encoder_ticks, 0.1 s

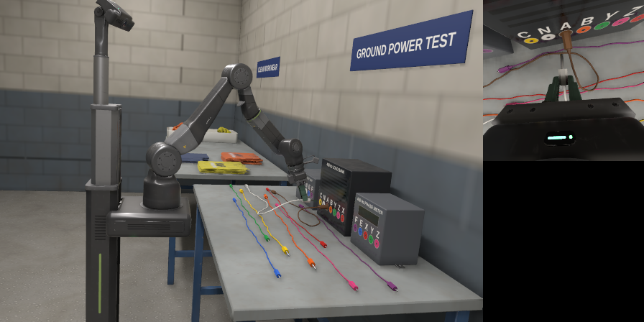R joints -13 47 86 -13 28 28, 655 51 939, 34 -3 -94, -8 -100 0, 17. Torso joints 512. Base. Camera 84 -1546 1370, 18 97 -17, 98 -17 7
1896,2582,3031,1899,2371,2371,17,512,0,0,2048

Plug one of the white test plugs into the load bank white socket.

1893,2620,2974,1949,2378,2276,0,512,0,0,2048
